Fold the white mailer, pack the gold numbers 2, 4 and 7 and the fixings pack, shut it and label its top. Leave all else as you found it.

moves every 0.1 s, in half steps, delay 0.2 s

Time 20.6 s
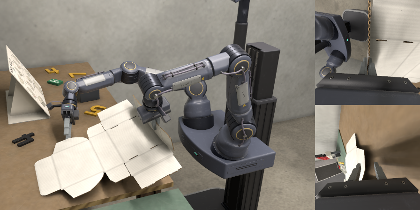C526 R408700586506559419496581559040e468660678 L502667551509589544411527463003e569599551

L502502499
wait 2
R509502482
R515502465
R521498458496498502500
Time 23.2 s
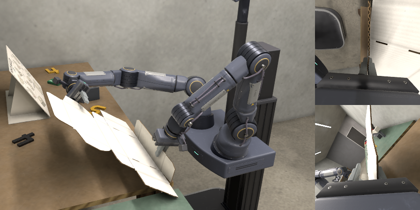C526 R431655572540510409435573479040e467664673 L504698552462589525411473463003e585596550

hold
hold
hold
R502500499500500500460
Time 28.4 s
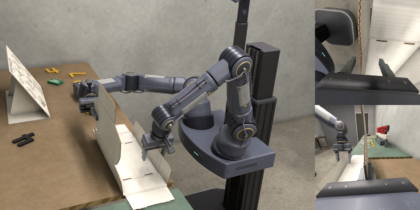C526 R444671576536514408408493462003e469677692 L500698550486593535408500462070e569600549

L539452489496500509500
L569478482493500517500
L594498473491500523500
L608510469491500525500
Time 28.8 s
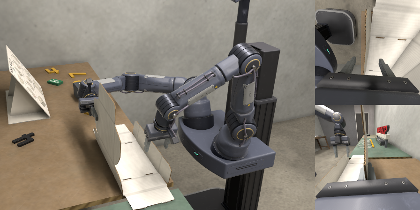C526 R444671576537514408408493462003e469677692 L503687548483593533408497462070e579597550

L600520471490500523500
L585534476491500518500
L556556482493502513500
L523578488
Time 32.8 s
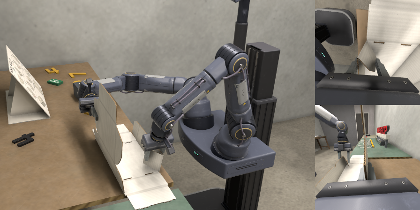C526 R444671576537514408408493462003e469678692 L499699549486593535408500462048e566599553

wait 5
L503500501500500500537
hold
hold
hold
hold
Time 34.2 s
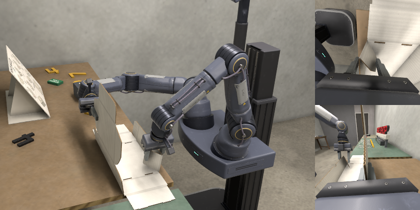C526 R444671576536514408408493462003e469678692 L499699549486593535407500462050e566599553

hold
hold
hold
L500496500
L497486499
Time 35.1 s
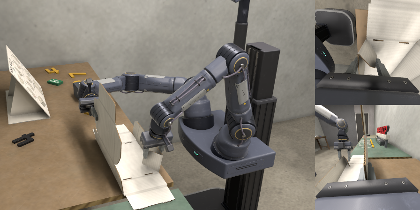C526 R444671577536514408408493462003e469678692 L498695548486593535407500462050e567599553

L491456496
L496478497
hold
hold
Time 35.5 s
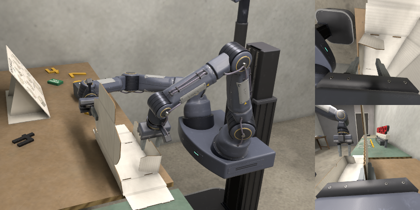C526 R444671576536514408408493463003e469678692 L496685547486593535407500462050e569598554

hold
hold
hold
L488500452497500511460
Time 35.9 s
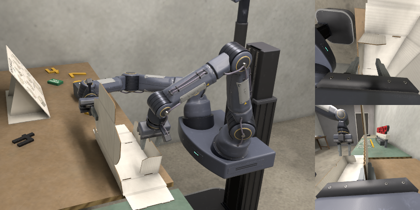C526 R444671576536514408408493463003e469678692 L496685547486593535407500462050e569598554

L475500405494500519460
L471500380494500523460
L470500382494500523460
L468502382492500524469
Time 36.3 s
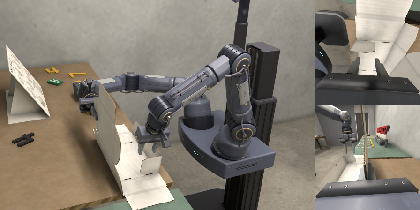C526 R444671576536514408408493463003e469678692 L493685538480592533408493462045e568599552

L463506391493500526500
L451518402491500530500
L439530417488500533500
L433538440487500532500
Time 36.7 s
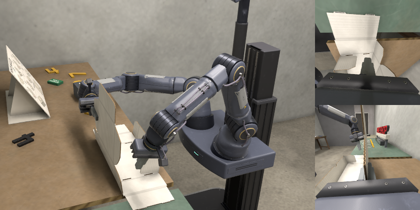C526 R444671576536514408408493462003e469678692 L485686510462588529411473464000e562604543

L436544459487498527500
L448544491491498518500
L463542519497500511500
L488530538498500505500
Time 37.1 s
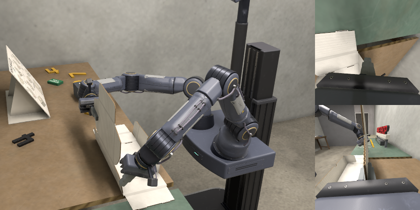C526 R444671576536514408408493462003e469678692 L473692499447582522417455467000e556612535

L512516541
L533506541
L542506546
L544506549e532472522
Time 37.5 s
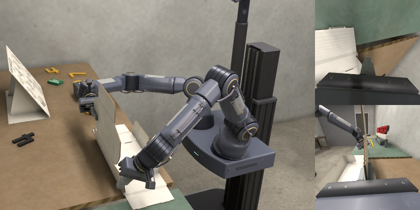C526 R444671577536514408408493463003e469678692 L471698504442579519420450467000e556612535

L541502548
L533500550
L526500554497498499500
L514500558493496499500
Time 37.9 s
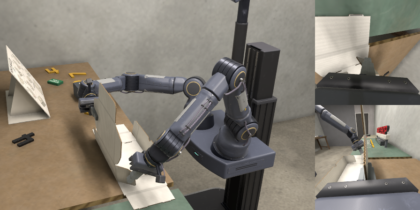C526 R444671577537514408408493462003e469678692 L478699512442579520420450467000e562607539

L505502556491494500500
L493502556487492500500
L484502551484492499500
L472500546484492499500
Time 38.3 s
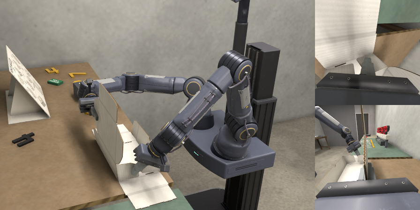C526 R444671577537514408408493462003e469678692 L481699524442580515421449467000e568602544

L464500544487492498500
L458500536489492497500
L457500525492494497500
L461500516493496499500
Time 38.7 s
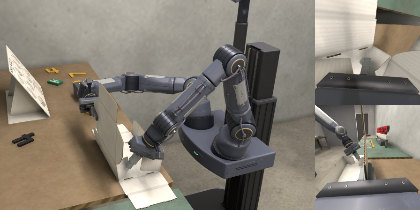C526 R444671577537514408408493462003e469678692 L476699533442582503422446468000e565600552

L468500508495496498500
L483500502
hold
hold
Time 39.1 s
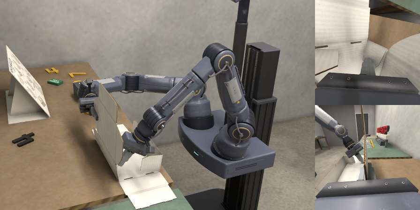C526 R444671577537514408408493462003e469678692 L467699537444583496422446468000e556600561

hold
hold
hold
hold
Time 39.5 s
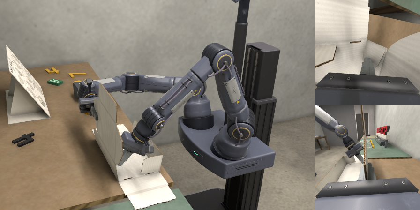C526 R444671577537514408408493462003e469678692 L467699537444583496422446468000e556601561

L522482500503498501500
L543460496505494502500
L552442491507486501500
L549436486507480501500
R501502502500500500500 L541440479500488500500
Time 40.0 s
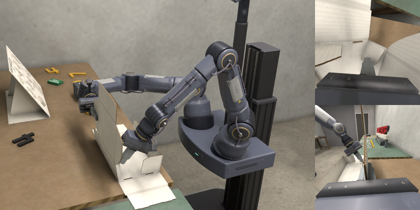C526 R444671576537514408408493462003e469678692 L469697537444583497423446467000e561598562

R501500502497500499500 L536450470491506500500
R500498504 L527464461479532499500
R498498505496500500500 L521478453470552502500
R499496507495500498500 L517486450464564505500
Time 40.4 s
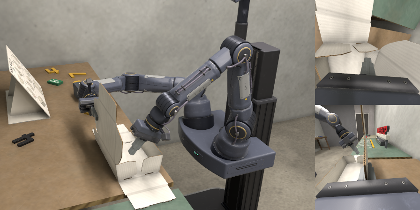C526 R444671577537513408408493462003e469678692 L479683532444582493426446461000e574594564

R499496507495500498500 L517486450464568505500
R499496507493500499500 L518488452463568503500
R499496507493500499500 L516488453463568506500
R499496507 L516488453463568506500
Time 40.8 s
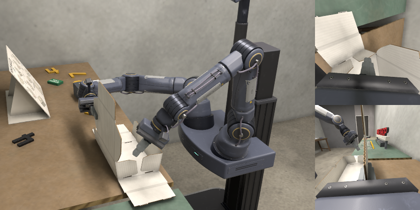C526 R444671578537511408408494462003e469679693 L483679522440580499420440508000e580596555

R499496507495500498500 L520488451462570504500
R499496507493500499500 L518488452463570503500
R499496507493500499500 L518490452464568505500
R499496507493500499500 L521496449470562507500
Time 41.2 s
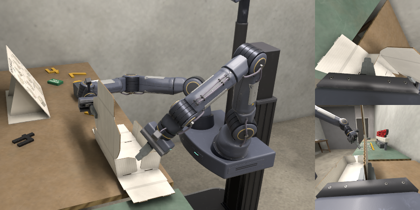C526 R443670579537507407407494463003e469680693 L487676512439579508439447559000e581597549

R499496507492500497500 L525506444477554508500
R498496510492500497500 L527522436490540507500
R497494511490500498500 L532536427502528508500
R498494513489500497500 L534546423514518509500
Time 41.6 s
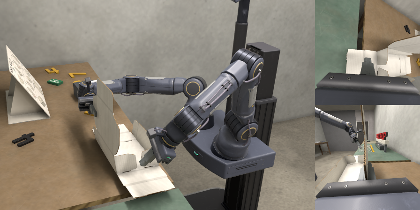C526 R442669581537503407407494463003e470682694 L491675501441579517474461589000e577601543

R496496513489500497500 L533546424516514510500e459560431
L522532452512508505500
L510512484
R504498503
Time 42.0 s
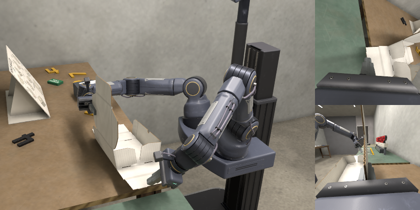C526 R441668583537497407407494463003e470686695 L497683486441574532491455589000e569611530

hold
hold
hold
hold
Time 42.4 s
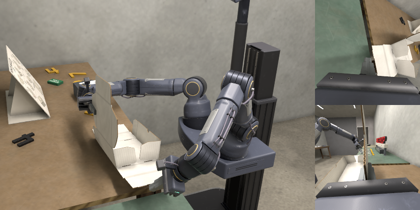C526 R441668583537496407407494463003e470686695 L498685484441573534493453588000e568613527

L501500502
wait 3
L497526508
L493550517
L490556528
L489540535
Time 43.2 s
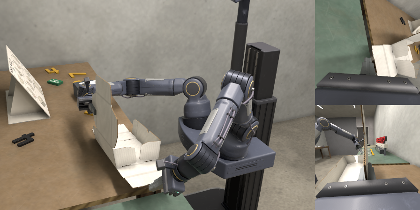C526 R441668583537496407407494463003e470686695 L498686484441573534493453588000e567613527

R502500499 L487522540
R504502495501500502500 L486508541
R507506487506500503500 L486500534
R510508481512500505500 L491498525
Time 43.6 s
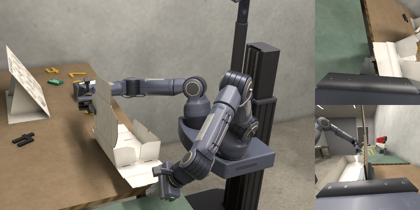C526 R441668583537497407407494463003e470686695 L495695491441573534493453588000e566613528

R514510475513500507500 L491496523
R514512475513500507500 L493494522
R512512480510500506500 L493486522
R508510485506500503500 L491478523
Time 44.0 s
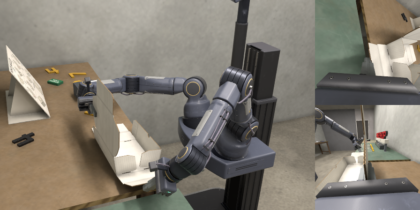C526 R442670580537507407407494463003e470680694 L493694496441573534492453588000e567611530

R505508493504500503500 L490468528
L490462532
L487458536
L486464534
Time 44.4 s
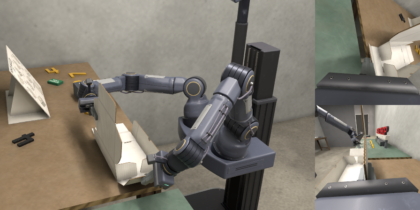C526 R444671577536512408407494463003e469678692 L491690501441573534492453588000e569608533

L491478523
hold
hold
hold
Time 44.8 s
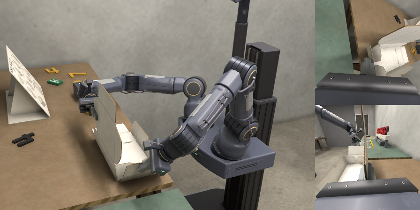C526 R444671577536512408407494463003e469678692 L488683507441573534492453588000e571605538

hold
L498500510504502503540
L496502518506504503540
L493504522506504503540
L493504522506504503540
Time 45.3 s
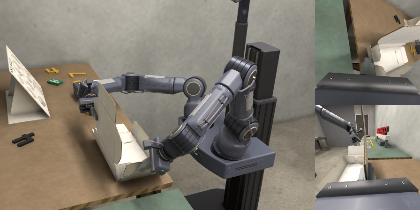C526 R444671577537512408408494463003e469678692 L488683507440572535493452588000e571605537

R504506498 L493502522506504503540
L493502522505504502540
L493504522505504502540
L492504524508504503534
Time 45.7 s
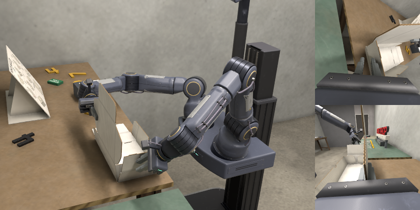C526 R444671577537512408408494463003e469678692 L486683511440570539496449586020e571605537

L494504523508504503500
L492504524506506503500
L492504524506506503500
L492506527506504503500
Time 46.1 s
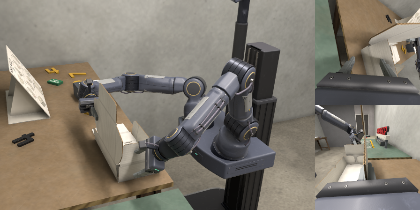C526 R444671576537512408408493462003e469678692 L484684516440566545500444583075e569606536

L489508535508504503500
L486510541509506504500
L489510544509506504500
L495510543506504503500
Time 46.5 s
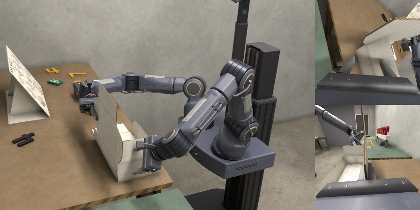C526 R444671576537512408408493462003e469678692 L482685522440562550504440580075e568607535

L501510540501502502500
L503512537495498498500
L500516527485490492500e509478529
L498520517476484488500e510474537
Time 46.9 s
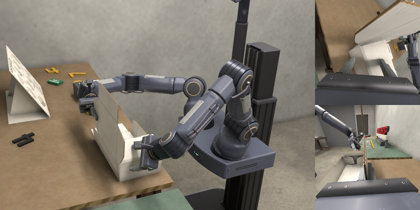C526 R444671576537513408408493462003e469678692 L480687529440559555507436577075e567607535

L495518512468482487500e512474541
L494518505469482489500
L497512504478488493500
L500508500
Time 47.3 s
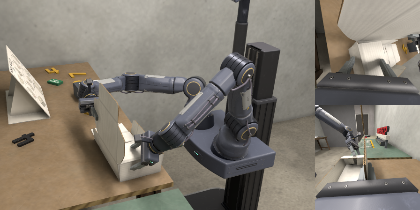C526 R444671576537513408408493462003e469678692 L480690534440570540496448585076e570603542

hold
hold
L500504496496498497474
L501506493495496498500
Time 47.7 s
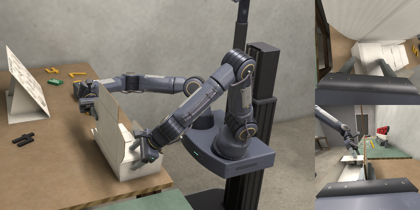C526 R444671576537513408408493462003e469678692 L479691535441575530490456589076e571601545

L502508490493496499500
L502510487492496497500
L502512490490494494500
L501514493486492494500
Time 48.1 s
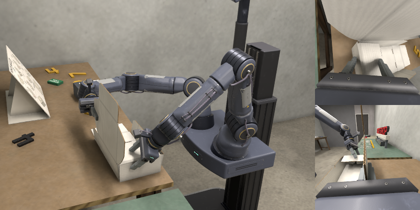C526 R444671576537513408408493462003e469678692 L479691534441576528489458590058e571601545

L499516494481488494500
L496520493477486491500
L497520495477484490500
L497522495474484489500
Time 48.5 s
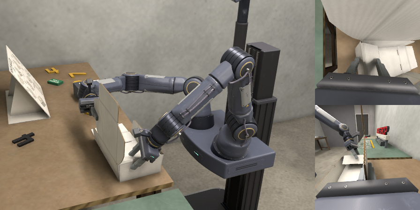C526 R444671576537513408408493462003e469678692 L479693533443580518482466592050e570600548

L498524496471484488500
L497528495471482488500
L499532494474484489500
R500506500 L502536490477486490500
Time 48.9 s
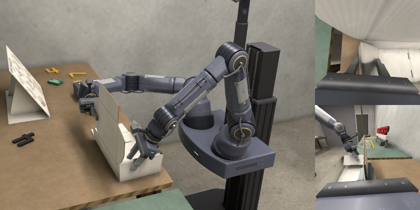C526 R444671576537513408408493462003e469678692 L478696533447585499471483594051e566598557

L503542489478488489500
L505546488483490489500
hold
L507534487494498492506
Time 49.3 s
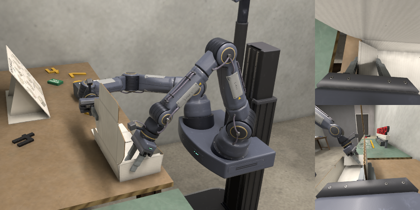C526 R444671577537513408408493462003e469678692 L477699533452586481461499592053e558598570

hold
hold
hold
hold
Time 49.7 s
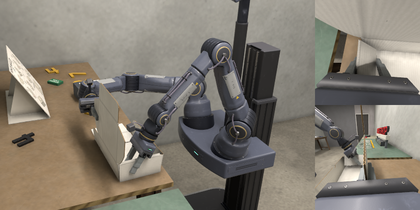C526 R444671577537513408408493462003e469678692 L477701533453586479460501592053e556599572

hold
hold
hold
hold
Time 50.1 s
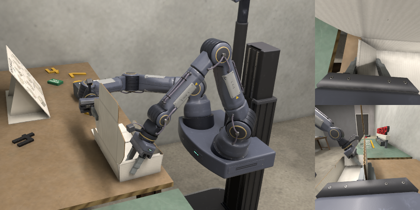C526 R444671577537513408408493462003e469678692 L477701533454586478460502591052e555599573

hold
hold
L507516492
hold
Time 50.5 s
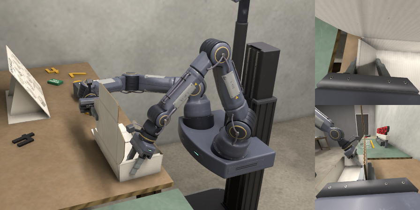C526 R444671576537513408408493462003e469678692 L477702532454586478460502591051e555599573

hold
L507514492496498497490
hold
hold
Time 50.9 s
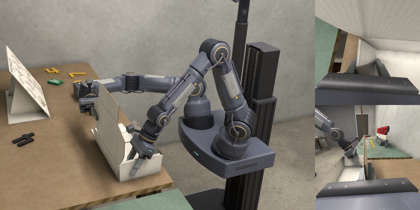C526 R444671576537513408408493462003e469678692 L477702532455586477459503591050e554599573

L507510492498500496500
L509508486498500496460
L511506483496500497490
L510504481496498497490
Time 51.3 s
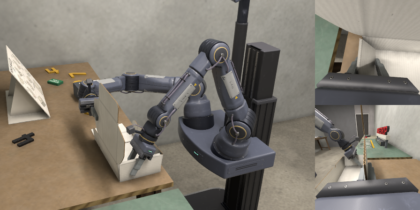C526 R444671576537513408408493462003e469678692 L477703532455586477459503591046e554599573

L510504481495498496490
L509504482494500497490
L510504484494500497490
L508504485495498498490
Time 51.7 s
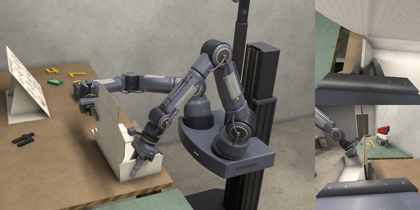C526 R444671576537513408408494462003e469678692 L478703530454587479460501591030e556599569

L507504487496498497490
L508502489496500497490
L508502489494500497490
L507504492495498498490
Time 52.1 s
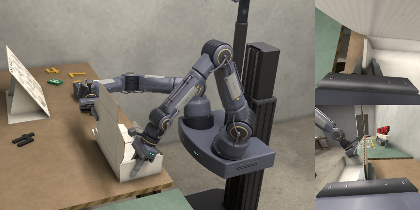C526 R445671576537513408408494462003e469678692 L479703529454586479460501592025e556599568

L505504493495498498490
L505504493496500497490
L503502494496500497490
L504502495496498497491
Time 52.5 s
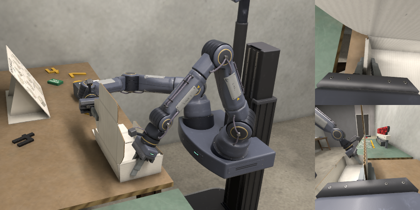C526 R445671576537512408408494462003e469678692 L479703528454587479460501592019e556599568

L504502495495498498492
L504502498495500498493
L502502499497500499494
L500502500497500499525
